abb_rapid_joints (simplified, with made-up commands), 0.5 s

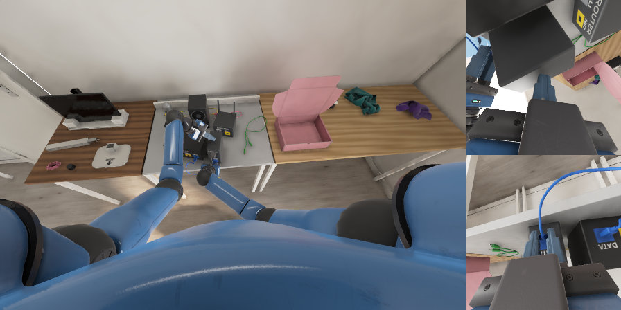R joints -49 10 77 -36 -69 -114, 495 72 45, 63 -11 -77, 17 99 -1, 16. L joints -1 26 78 41 -100 55, 590 65 179, 1 -65 -76, 70 -54 46, 0. Torso joints 732. Base. Camera 92 -4 860, 49 -4 -87, -8 -100 0
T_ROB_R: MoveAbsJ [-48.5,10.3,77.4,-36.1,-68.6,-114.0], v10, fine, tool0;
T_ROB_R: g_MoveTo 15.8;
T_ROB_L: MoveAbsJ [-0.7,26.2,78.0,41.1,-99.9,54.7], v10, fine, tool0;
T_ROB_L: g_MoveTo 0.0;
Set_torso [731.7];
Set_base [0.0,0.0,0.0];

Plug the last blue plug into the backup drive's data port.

T_ROB_R: MoveAbsJ [-48.9,10.3,77.2,-37.2,-68.6,-113.5], v10, fine, tool0;
T_ROB_R: g_MoveTo 27.8;
T_ROB_L: MoveAbsJ [-1.0,26.4,76.1,40.7,-99.0,54.2], v20, fine, tool0;
Set_base [-0.1,0.0,0.0];
